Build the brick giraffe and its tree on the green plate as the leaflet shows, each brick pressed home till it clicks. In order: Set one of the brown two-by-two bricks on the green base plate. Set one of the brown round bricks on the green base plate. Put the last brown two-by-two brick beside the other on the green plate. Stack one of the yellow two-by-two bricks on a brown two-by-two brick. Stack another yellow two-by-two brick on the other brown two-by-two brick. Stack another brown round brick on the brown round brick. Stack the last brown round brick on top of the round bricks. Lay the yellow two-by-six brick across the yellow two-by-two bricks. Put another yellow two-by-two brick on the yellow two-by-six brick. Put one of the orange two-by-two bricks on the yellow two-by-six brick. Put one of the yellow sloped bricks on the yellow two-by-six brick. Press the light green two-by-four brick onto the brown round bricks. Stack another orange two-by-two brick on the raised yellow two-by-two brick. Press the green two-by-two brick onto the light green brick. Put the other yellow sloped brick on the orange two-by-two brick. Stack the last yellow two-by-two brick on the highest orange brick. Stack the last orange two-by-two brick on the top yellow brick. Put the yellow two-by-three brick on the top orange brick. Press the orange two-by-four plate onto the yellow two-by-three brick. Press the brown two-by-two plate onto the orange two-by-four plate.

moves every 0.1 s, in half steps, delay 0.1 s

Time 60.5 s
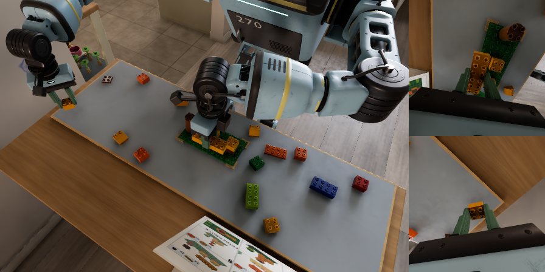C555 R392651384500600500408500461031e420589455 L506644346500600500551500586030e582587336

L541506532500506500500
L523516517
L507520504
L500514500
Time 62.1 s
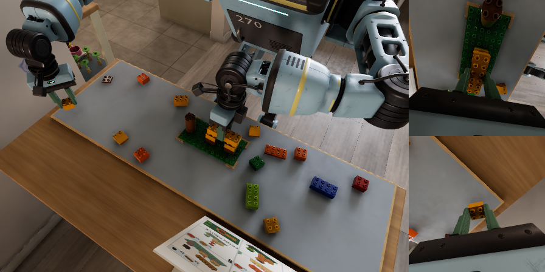C555 R392651384500600500408500461031e420588455 L514650354496600496553505584030e590589334

L491506498
L494508498503500500500
L498508499504500498500
L498520499504500495500
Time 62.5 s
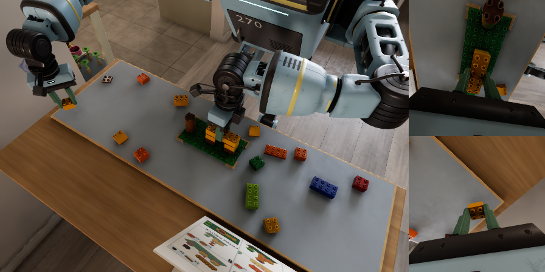C555 R392651384500600500408500461031e420588455 L513650354497600497554504584030e589589334

L500530500504500495500
L500530500504500498500
hold
hold
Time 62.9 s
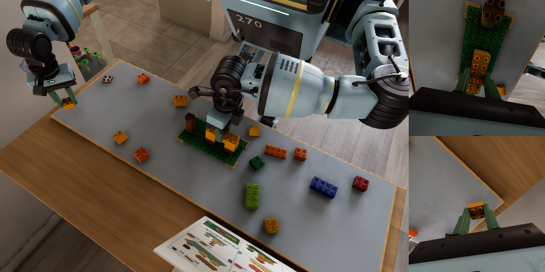C555 R392651384500600500408500461031e420588455 L513651354500600499554501584030e588590334

L500514500
L500504500501500498510
L500502500e500494500
L499498502
hold
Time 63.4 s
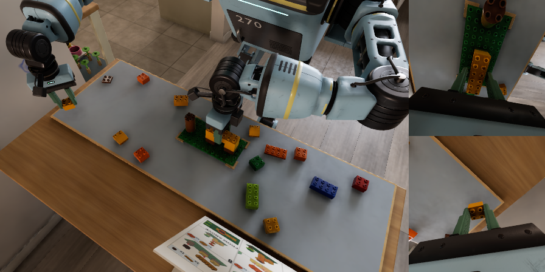C555 R392652384500600500408500461031e420588455 L513651354501600500554500584040e587590334

R501498498 L500496500
R512494495500494500500 L500486500
R528490492500490500500 L504472498500498500508
R545486491500488500500 L519464496500494500500
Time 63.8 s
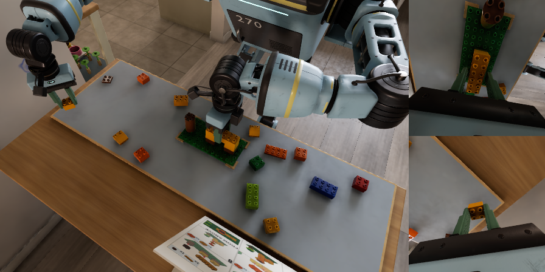C555 R393651383500600500409500460031e420588455 L513650354500600500554500584040e587589334

R560482488501486498500 L538464493500492500500
R576480481501486498500e503482497 L562470489500492500500
R589480478500486500500e504478493 L578476485500492500500
R596480476500486500500 L591484482500492500500
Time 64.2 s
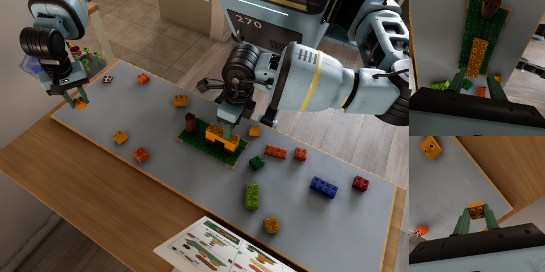C555 R406647380500600500413500451031e420586456 L521642353500600500549500587048e596585333

R599480476500488497500 L596494482500492500500
R600480475500488497500 L596502482500490500500e604500507
R600480475500486500500e514484468 L596506482501490498500e601502514
R602482476500486500500e517482465 L598512480501492498500e601506523
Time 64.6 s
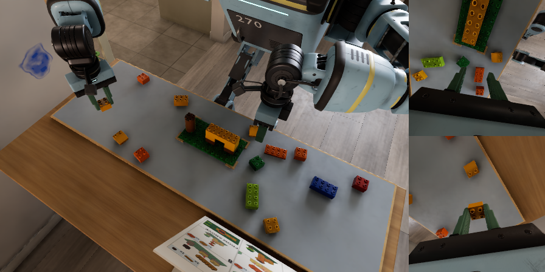C555 R428643375500600500418500442031e421583452 L542640349499600499543501590048e618585333

R602480476500486500500e521482460 L595522481500492500500
R602484476501486498500e526488451 L584532484501492498500
R600484475501488498500e529490451 L568536487501492498500
R599484473500488500500e533490449 L547540490500492500500
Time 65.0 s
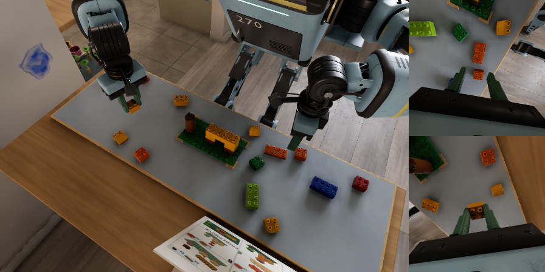C555 R451638370500600500425500434031e426579443 L563645345500600500537500593048e640587340

R600486475498486499500e535490449 L531542495498492499500
R603488474498486499500e542490444 L515536497498492499500
R602488476500488500500e545490447 L504524498
R600488475500486500500e551488446 L500512500
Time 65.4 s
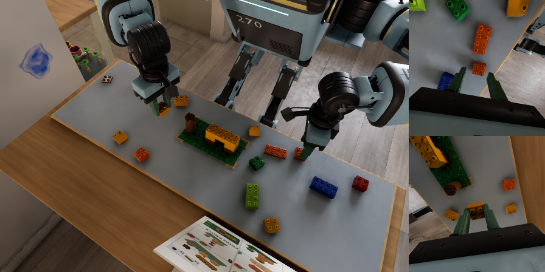C555 R473635364500600500432500427031e434577431 L570653344500600500531500595048e647591343

R600492475500486497500 L500504500
R596498476501488498500
R586502479500488500500
R572508483498486499500
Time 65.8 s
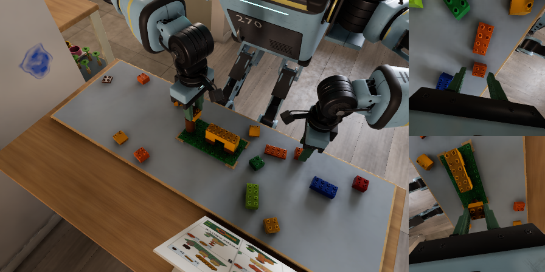C555 R495634359500600501440501420031e447576419 L570655344500600500531500595048e647591343

R553516487498486499500e536506473
R529522493e521506484
R510522498500496500500
hold
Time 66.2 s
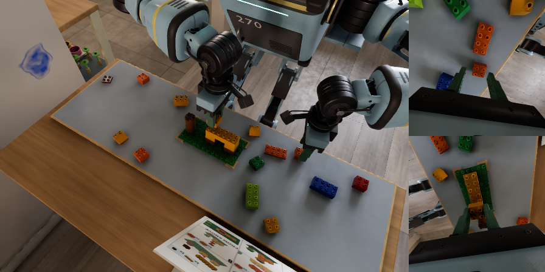C555 R508637356500600500447500415031e455577413 L570655344500600500531500595048e647591343

R500504500
R500500500
hold
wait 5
R496512505490500499500 L500506506
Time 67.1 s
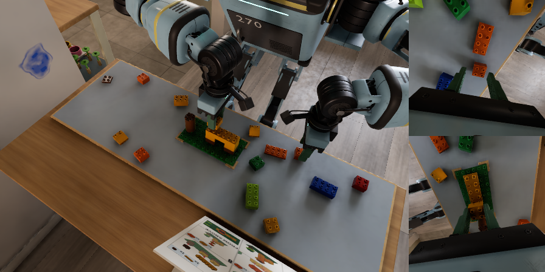C555 R508638356500600500448500415031e455578412 L570655344500600500531500595048e647591343

R494524508481500497500 L504516511
R494520508483500496500 L504524508
R497512503485500496500 L502528501
R502510501 L500524500
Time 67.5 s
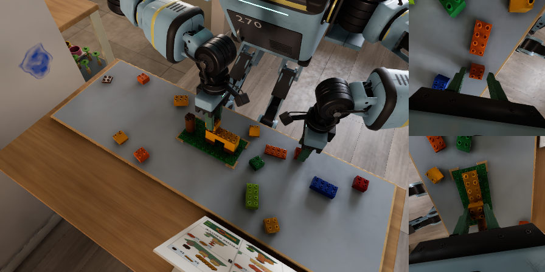C555 R507642358502599489448492415031e450580416 L571659346500600500531500595048e647592343

R501508498 L500516500500500500460
R501504496 L500508500500500500460
R501502493 L501504498500500500460
R501504496506500502500
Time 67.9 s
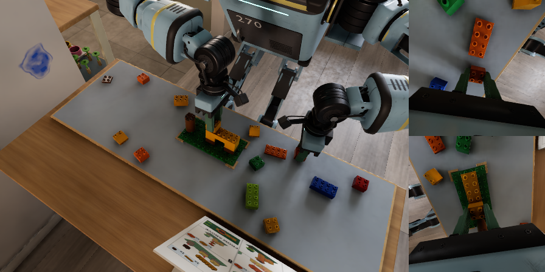C555 R507643357503599487448490415031e449581416 L571662346500600500531500595031e647594343

R500508497513500503500
R501518498516500503500
R501524498516500503500
R500524500512500502500
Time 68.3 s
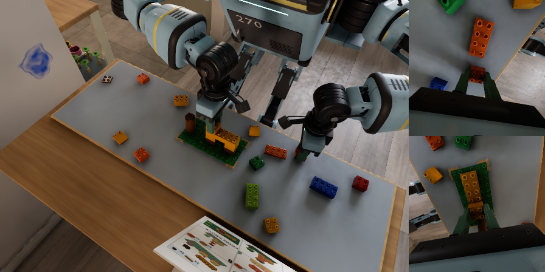C555 R507644357501600497448498415031e452581414 L571662346500600500531500595030e647594343

L500500500
L498488499
L498474499
L498462499
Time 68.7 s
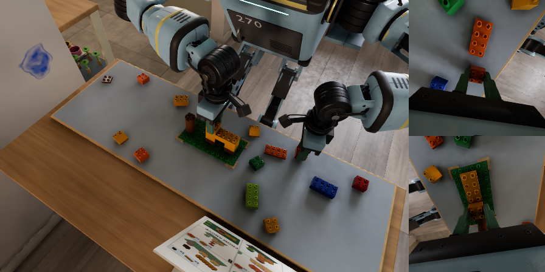C555 R507645357499600500448499415031e454582412 L571660346500600499531500595030e647594343

L498456499
L498472499
L498492499
hold
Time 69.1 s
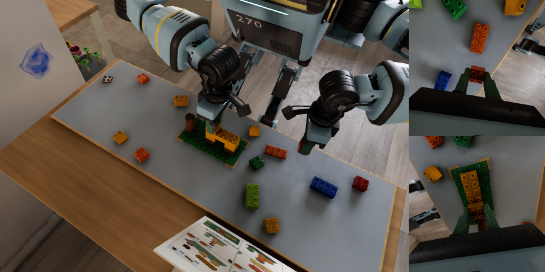C555 R507645357499600500448499415031e454582412 L571653346500600500531500595030e648591344

hold
hold
hold
L500502497
L500502494
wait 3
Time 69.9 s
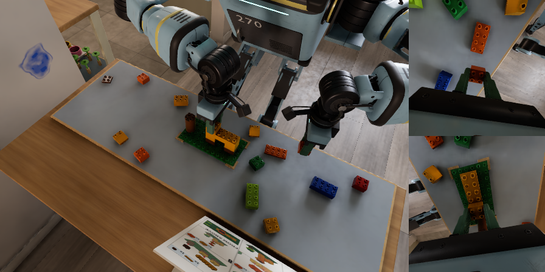C555 R507645357499600500448499415031e454582412 L571653345500600500531500595030e647591344

R500512500
R502502501501500498510
R502500501e499496502
Re499494502
Le500494500
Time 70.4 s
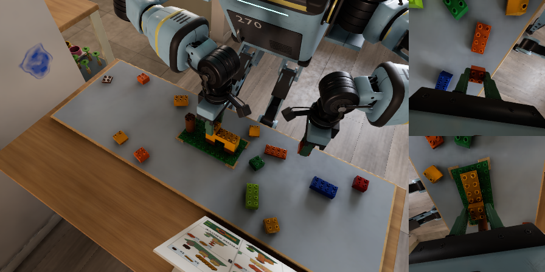C555 R507645357500600500448500415041e454581412 L571653345500600500531500595030e647591344

R500498500 L497500500
R498486499 L485494503500504500500
R494474500500502500508 L472488505500508500500
R470468501500504500500 L458480506500508500500
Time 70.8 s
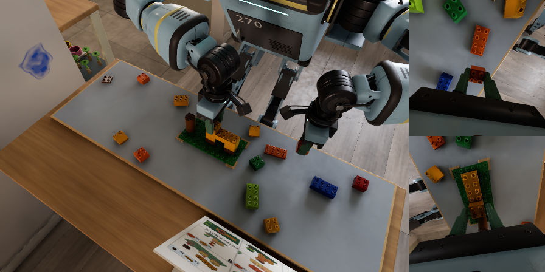C555 R507642357500600500448500415041e454580412 L569652346500600500533500594030e646590343

R446474502500504500500 L444474510500508500500
R419486502500506500500 L427466512500510500500
R405498504500506500500 L416462513502510501500e411480472
R397508504500506500500e451504542 L406462515502508501500e403476475
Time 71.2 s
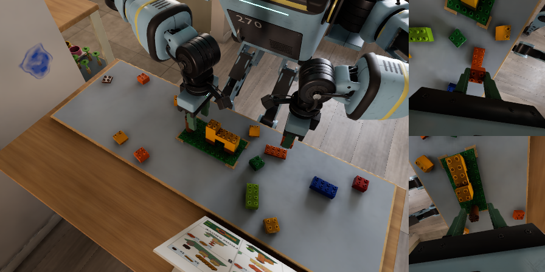C555 R493638357500600500444500417049e448578417 L555646347500600500540500592030e634588337

R394512505500506500500e454502542 L403460515500508500500e396474483
R394516505500504500500 L403462515500510500500
R394522505500504500500 L403466515500510500500
R394524505500506500500 L406474515499510502500
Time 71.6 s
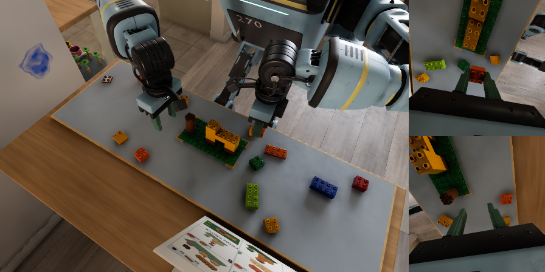C555 R470641358500600500441500419049e438580426 L534637351501600500546500589030e611583333

R397526504500506500500 L415482514499508502500
R404526502502506501500e481512523 L430498512500508500500e433494511
R412528502500506503500e486510517 L448512509502508501500e453502510
R428528502499506502500e488514514 L472520502500506503500e478508505
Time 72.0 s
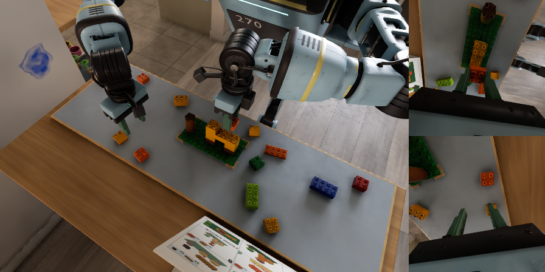C555 R447646358500600500437500422049e432584433 L516635353501600500552499586030e592581334

R445528503500506500500 L492520501
R467524501 L500514500
R486522501
R497512500
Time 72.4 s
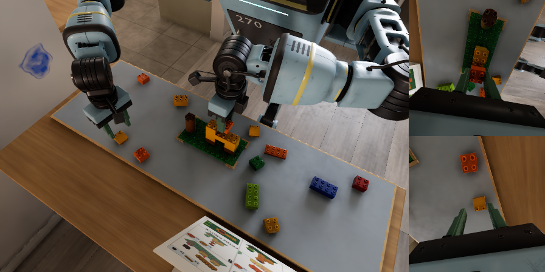C555 R437652359500600500435500424049e430587435 L514638353500600500553500585030e589583334

hold
R500500500500502500500
hold
hold
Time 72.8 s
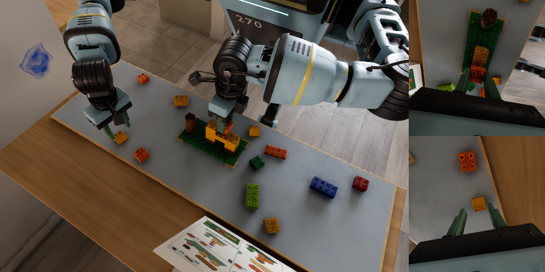C555 R437653359500600500434500424049e430588435 L514638353500600500553500585030e589583334

hold
hold
L500498503
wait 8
R498508493 L502516501497502503500
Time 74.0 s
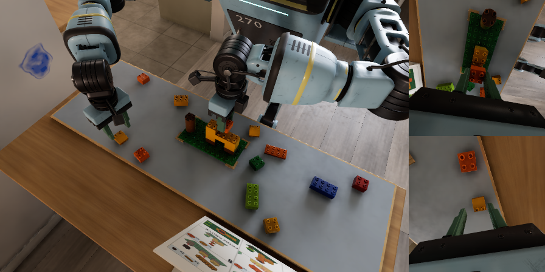C555 R437653359500600500434500425049e430588435 L514638354500600500553500585030e589583334

R496516489 L500530503498502506500
R496526492 L502530501499500510500
R497530497 L500522500499500510500
R500524500 L497516500
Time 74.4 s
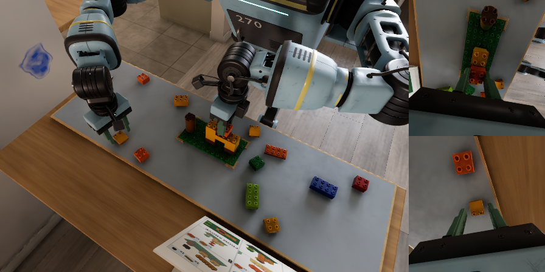C555 R436658357500600500434500425049e431590433 L514643354494600499554504584030e591586334

R500516500499500502460 L496512502499500502500
R500508500499500502460 L494508500
R500504500500500500460 L493508499
R500502500500500500467 L496508499501500498500
